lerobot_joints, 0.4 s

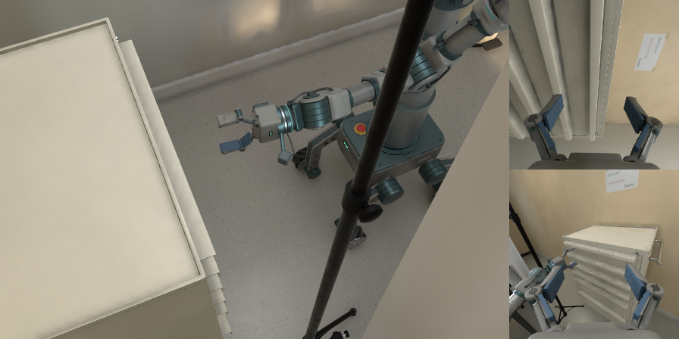R joints 29 67 -36 140 12 -30 -118, 472 -161 249, 82 57 -7, 57 -82 -6, 96. L joints 19 -16 10 88 -150 22 43, 688 155 78, 99 -12 0, 0 -1 100, 96. Torso joints 462. Camera 867 767 1080, -19 -44 -88, -91 41 -1
{"right_j1.pos": 28.6, "right_j2.pos": 67.1, "right_j3.pos": -36.2, "right_j4.pos": 140.3, "right_j5.pos": 12.1, "right_j6.pos": -30.2, "right_j7.pos": -117.9, "right_grip.pos": 100, "left_j1.pos": 19.3, "left_j2.pos": -16.0, "left_j3.pos": 9.7, "left_j4.pos": 88.4, "left_j5.pos": -149.7, "left_j6.pos": 21.7, "left_j7.pos": 42.6, "left_grip.pos": 100, "t1.pos": 462.1}

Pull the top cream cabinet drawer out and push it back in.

{"right_j1.pos": 28.6, "right_j2.pos": 67.1, "right_j3.pos": -36.2, "right_j4.pos": 140.3, "right_j5.pos": 12.1, "right_j6.pos": -30.2, "right_j7.pos": -117.9, "right_grip.pos": 100, "left_j1.pos": 18.9, "left_j2.pos": -15.7, "left_j3.pos": 9.3, "left_j4.pos": 88.6, "left_j5.pos": -149.1, "left_j6.pos": 21.3, "left_j7.pos": 42.5, "left_grip.pos": 100, "t1.pos": 462.1}
